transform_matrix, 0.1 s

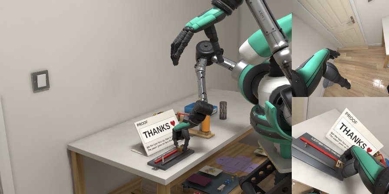R 397 -176 38, 2 0 -100, 78 -63 1, 12, tips 15 28 124, 15 65 126, 7 45 62, -10 42 56, -22 42 51. L 378 357 510, 1 0 -100, -100 0 -1, 96, tips 15 12 123, 21 -106 124, 4 -106 125, -13 -107 122, -28 -104 102. Base. Camera 479 1275 652, 4 -97 -25, -100 -3 -4
right matrix: 0.632 0.775 0.017 0.397 0.775 -0.632 0.002 -0.176 0.012 0.012 -1.000 0.038; gripper: 0.012; thumb: 0.015 0.028 0.124; index: 0.015 0.065 0.126; middle: 0.007 0.045 0.062; ring: -0.010 0.042 0.056; little: -0.022 0.042 0.051
left matrix: -0.001 -1.000 0.007 0.378 -1.000 0.001 0.001 0.357 -0.001 -0.007 -1.000 0.510; gripper: 0.096; thumb: 0.015 0.012 0.123; index: 0.021 -0.106 0.124; middle: 0.004 -0.106 0.125; ring: -0.013 -0.107 0.122; little: -0.028 -0.104 0.102
base: 0.000 0.000 0.000

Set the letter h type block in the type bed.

right matrix: 0.632 0.775 0.015 0.397 0.775 -0.632 0.001 -0.177 0.010 0.011 -1.000 0.037; gripper: 0.015; thumb: 0.015 0.026 0.124; index: 0.015 0.067 0.126; ring: -0.011 0.043 0.056; little: -0.022 0.042 0.050
left matrix: -0.001 -1.000 0.007 0.379 -1.000 0.001 0.002 0.356 -0.002 -0.007 -1.000 0.511
